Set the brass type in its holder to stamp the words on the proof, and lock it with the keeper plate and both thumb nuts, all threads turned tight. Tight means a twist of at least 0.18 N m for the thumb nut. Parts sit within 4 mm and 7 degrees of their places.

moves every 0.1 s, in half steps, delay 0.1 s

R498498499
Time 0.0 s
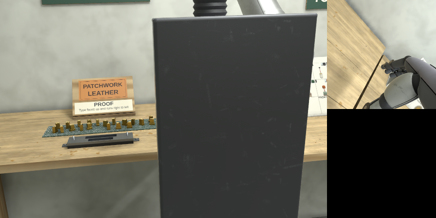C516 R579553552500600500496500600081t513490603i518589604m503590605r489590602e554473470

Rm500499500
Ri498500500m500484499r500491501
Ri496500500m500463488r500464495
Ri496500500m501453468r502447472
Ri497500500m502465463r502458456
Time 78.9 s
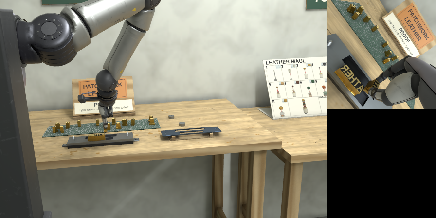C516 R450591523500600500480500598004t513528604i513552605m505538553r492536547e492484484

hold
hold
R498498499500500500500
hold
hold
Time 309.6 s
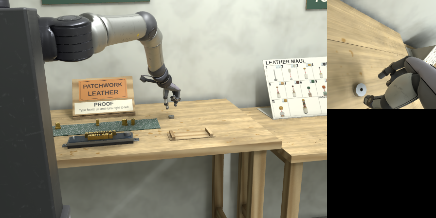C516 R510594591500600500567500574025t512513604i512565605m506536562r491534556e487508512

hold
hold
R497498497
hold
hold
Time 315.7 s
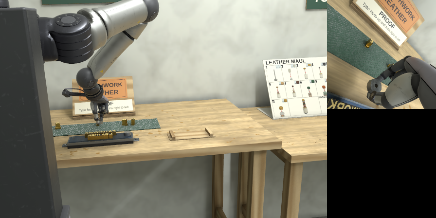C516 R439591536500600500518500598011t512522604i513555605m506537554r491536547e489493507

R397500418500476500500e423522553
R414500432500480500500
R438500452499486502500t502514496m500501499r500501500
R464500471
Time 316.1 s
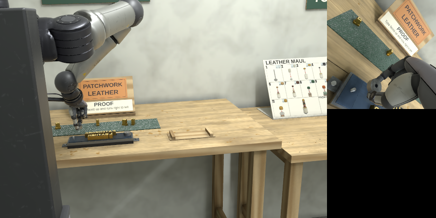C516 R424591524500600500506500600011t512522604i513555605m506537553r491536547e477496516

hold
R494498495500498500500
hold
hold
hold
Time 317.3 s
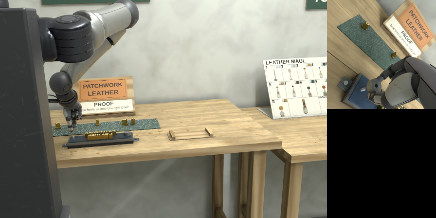C516 R421591522500600500504500600012t513522604i513555605m506538553r491536547e473497518

R498522499
R498528499503500503500
R498526499
R498518499
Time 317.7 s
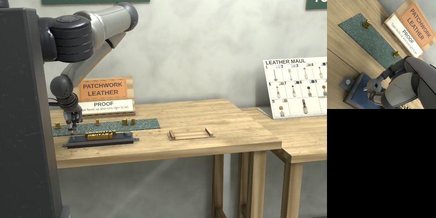C516 R421594522499600501504499600012t513522604i513555605m506538553r491536547e472500519

R498512499
R498510499
R498508499500502500500
R498508499500506500500
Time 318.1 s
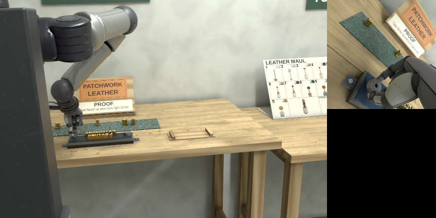C516 R421597522499600501504499600012t513522604i513555605m506538553r491536547e472502519

R498508499500514500500
R498508499500528500500
R498508499501544498500
R497504500501568498500
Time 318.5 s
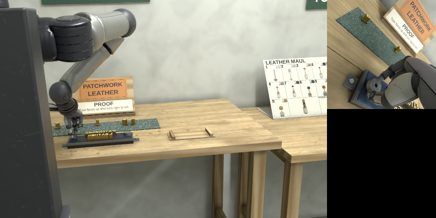C516 R421598522498600501513499599012t513522604i513555605m506538553r491536547e470504520

R500502500498582499500e471548510
R498502499498568499500
R500500500500542500500
R500500500
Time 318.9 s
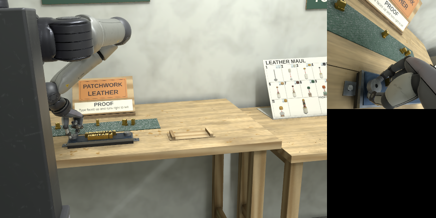C516 R421599522500600501550499587012t512522604i513554605m506538553r491536547e466510522

hold
hold
hold
R500502500500522500500t504517495i503486495
R500502500500550500500t504518495
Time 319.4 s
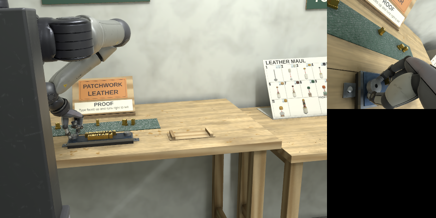C516 R421598522499600502554499584012t512522604i513554605m506538553r491536547e465512522

R497502500500584500500i502485495
R497500500500610500500t503517495
R497500500498626499500e468528505
R498500499498634499500t504518495e469508506
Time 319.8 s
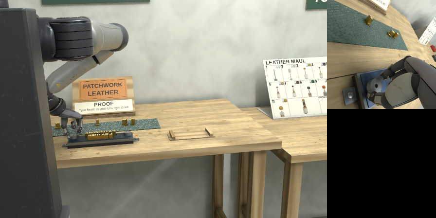C516 R421599521500600502580499560012t512522604i513554605m506538553r491536547e463516522

R498500499500636500500
R497500500501638498500
R499500502501638498500
R499500502500638500500
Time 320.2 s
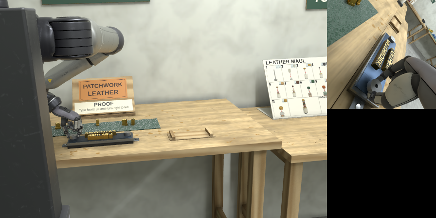C516 R421599521501600501600499490011t512522604i513554605m506538553r491536547e460518523

R499500502500636500500
R499502502500636500500
R499502502500638500500e563520477
R499502502500638500500
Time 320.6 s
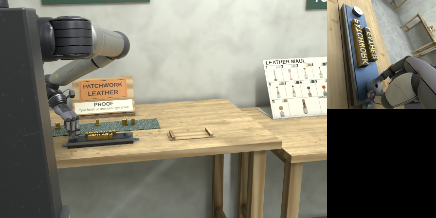C516 R421599521501600500566499425011t512522604i513554605m506538553r491536547e465522521

R502500501500638500500
R502500501500638500500
R502500501500638500500
R502502501500638500500e592504441
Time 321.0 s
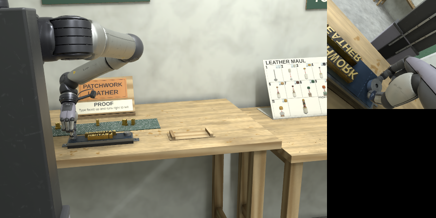C516 R421599521501600499497499400011t512523604i513555605m506538553r491536547e477524516

R502502501499638502500
R502502501499638502500
R502502501500638500500
R502502501500634500500
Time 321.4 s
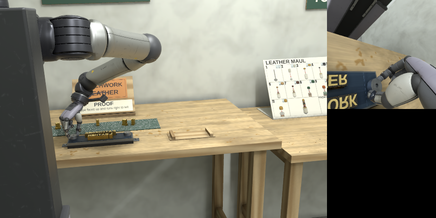C516 R421599522500600499429499430011t512523604i513555605m506538553r491536547e492523506

R500500500500620500500e558484439
R500500500500598503500t504515496
R498500499500564503500
hold
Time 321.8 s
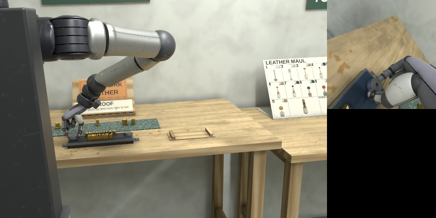C516 R421599522500600499401500490011t513524604i512556605m506538553r491536547e501521497

hold
hold
hold
hold
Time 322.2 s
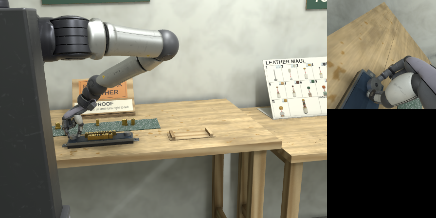C516 R421599522499600499400499504011t514523604i512556605m506538553r491536547e503520495

R501500496501488506500t501508498i501491498
R503500497501472511500t500501500i500499500
R503500497501436511500t500498500i500501500
R501500498501400508500t500497500i500502500
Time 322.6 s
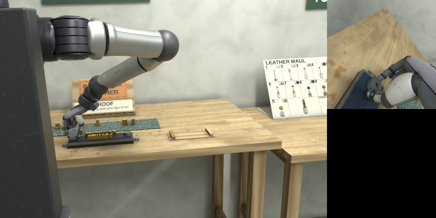C516 R421599522496600499400496496012t514523604i512558606m506538553r491536547e503521495

R498498499501374506500t500496500i500501500
R496496502499362504500e422522576
R494494501499358502500
R494496501499358502500i501500499
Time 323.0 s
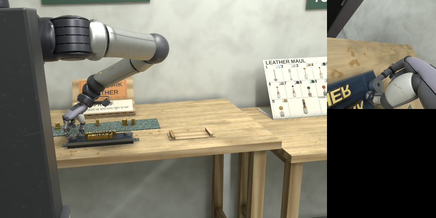C516 R421599522495600496424494435017t514519604i512560606m506538553r491536547e496523503

R497496500500358500500i501500499m500499502r500499502
R497498500500358500500t499499500m500499505r500498505
R498498499500358500500m500498506r500498505e399500551
R497498500498358499500m499499506r500499505
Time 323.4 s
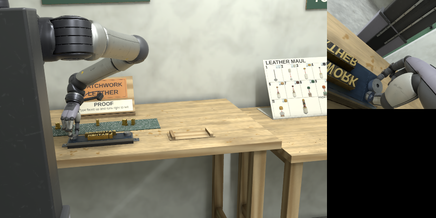C516 R421599522499600494493494400017t514519604i513560605m506537556r491535550e480525515

R498498499500358497500m499500505r500499504
R497498500501360498500i500500501
R496498499501360498500
R497498497500360500500r500500501e435462519
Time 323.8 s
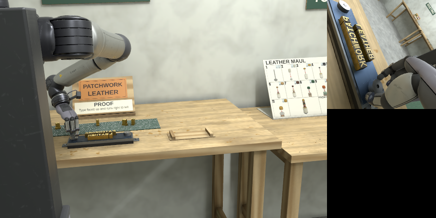C516 R421599522504600495566494425017t513518604i513560605m505536562r491534555e465523521

R497498497500360500500
R500498497498360499500
R500498497500360497500
R500498497501358498500
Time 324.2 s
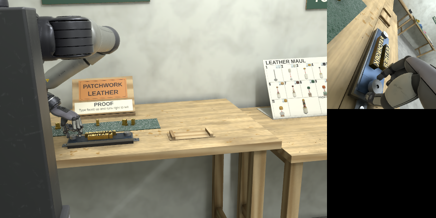C516 R421599522506600499600494493017t513518604i513560606m505537562r491534555e456517523

R498498496500358500500
R498498496500360500500
R498498496500360500500e508448496
R500498497500364500500
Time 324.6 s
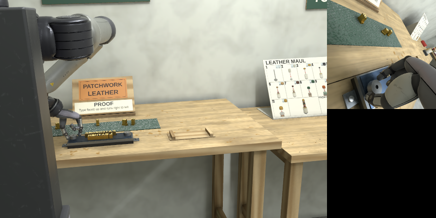C516 R421599522505600504575493566018t513518604i513560606m505537562r491534555e453509524

R498498496500380500500
R498498496500402500500
R498502496500438500500t499501500
R498506499500468500500
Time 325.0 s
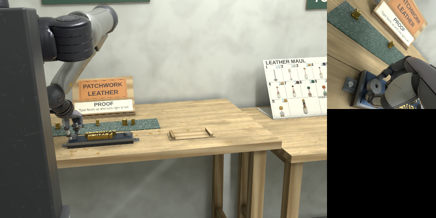C516 R421599522501600506520493598018t513518604i513560606m505537562r491534555e455501523

hold
R497504500
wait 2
R499500502t501503500i500494499
R500496500t501504500
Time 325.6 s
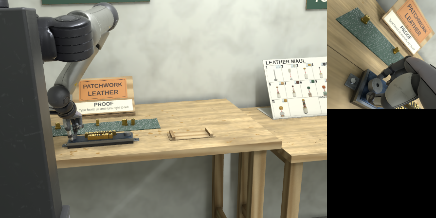C516 R421599521501600506511494599016t512519604i513560606m505537562r491534555e456499523

R499494502501508498500i500494500
R498494499501516498500t500501500i500501500
R498496499501534498500t500505499i500495499
R497498500500556500500t500511497i501490497m500500498r500500498
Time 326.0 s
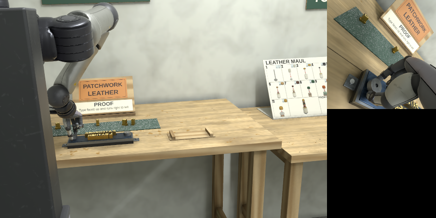C516 R421599521501600506514494599013t513521605i513556606m505537562r491534555e456499523

R497500500500586500500t501515496i502485495m500500497
R497498500500610500500t502515496r500500497e492556506
R497498500500626500500t503516496i502486496m500500497
R497498500500634500500r500500498
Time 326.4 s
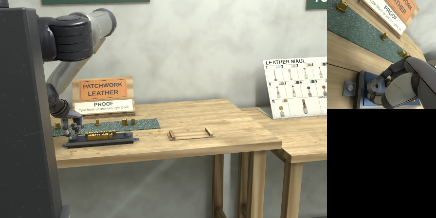C516 R421599522504600505551494586011t511522604i513554605m505537559r491534553e454505524

R498498499500636500500m500500497r500500498
R498498499500636500500t505517496r500500498
R499498502500636500500
R499498502500636500500m500500498r500501498
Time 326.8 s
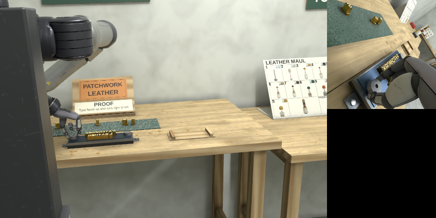C516 R421599521506600502596494528011t511522604i513554605m505537556r491534551e454513524

R499500502501638498500e533540491
R499500502500638500500
R502500501500638500500m500501498r500501498
R502498501500636500500
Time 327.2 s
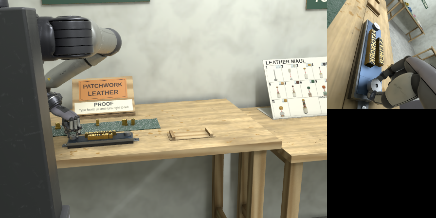C516 R421599521505600497589494455011t512523605i513555605m505537554r491535549e458520523

R502498501500636500500
R502500501498636499500
R503500500500638500500
R503500500500638500500
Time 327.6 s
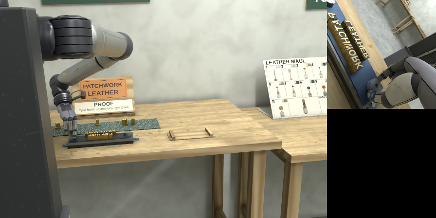C516 R421599521502600494534493406011t512523605i513555605m505538553r491535547e468522520

R503500500500638500500e605506444
R503498500500636500500
R504500498500636500500
R503500497500638500500
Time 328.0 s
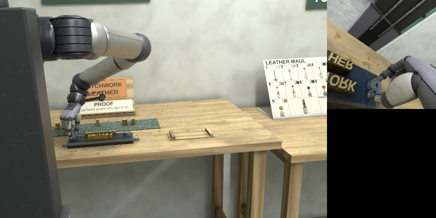C516 R421599521497600494460493409011t512523605i513555605m505538553r491535547e484523512

R503500497500638500500
R503500497500634500500
R500498497500618500500
R500498497502596501500t504513496i502484495r500501500e541486450
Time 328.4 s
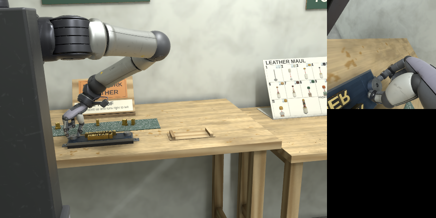C516 R421599522495600497408494461010t512524604i513556606m505538553r491535547e498521501

R498498496500562503500
hold
R498498496502512501500
hold
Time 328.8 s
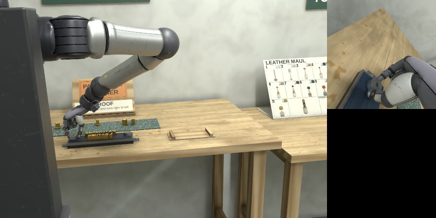C516 R421599522493600500400494502010t513524604i512556606m505538553r491536547e504519494

hold
hold
hold
R500500497500488500500t501507498i501491498
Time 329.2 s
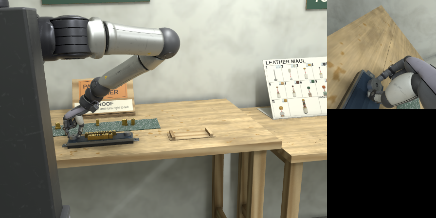C516 R421599522493600500400493504011t513524604i512556606m505538553r491536547e504519494

R500500497500472500500t500499500i500499500
R500500497500436500500t500498500i500501500
R498498499500402500500t500497500i500502500
R497496500500376500500t500496500i500503500
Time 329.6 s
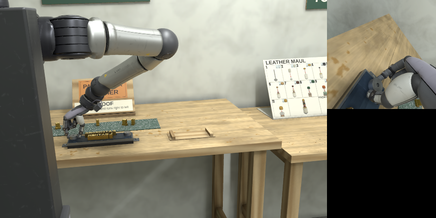C516 R421599521494600499401494484013t513522604i512559606m505538553r491536547e503520496

R496494502500362503500
R494496501500356503500
R494496501499354502500i501500499m500499504r500499504
R497496500499354502500m500500505e393510570
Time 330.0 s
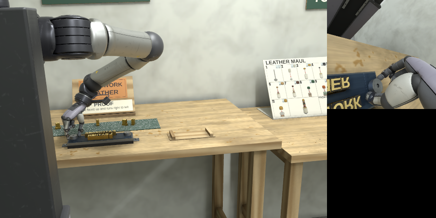C516 R421599521496600496439494421018t513519604i512561606m505538553r491536547e492522507

R497496500498354499500i500499500m500500505r500499504
R497498500498356499500m500500505r500499504
R497498500501356498500m500500504r500499504
R498498499501356498500m500500502
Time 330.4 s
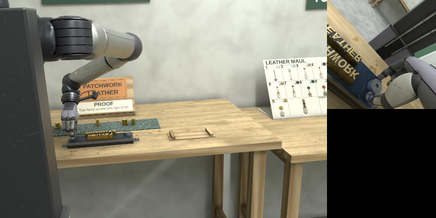C516 R421599522500600493514493401017t513519604i512561606m505537559r491535553e474523518

R498498499501356498500m500500502
R498498499500356497500e434484518
R497498497500356497500
R497498497498356499500
